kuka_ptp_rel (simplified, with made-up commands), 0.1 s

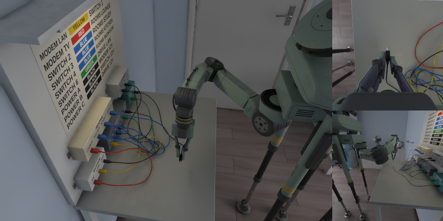R joints 51 97 -69 128 111 -87 -10, 568 149 122, 0 26 -96, 100 2 0, 11. Torso joints 602. Base. Camera 530 758 894, 12 -74 -67, -99 -16 0

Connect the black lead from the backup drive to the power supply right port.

PTP_REL {A1 2.39, A2 0.80, A3 0.57, A4 -0.95, A5 0.41, A6 -0.09, A7 1.27}
GRIP(0.0)
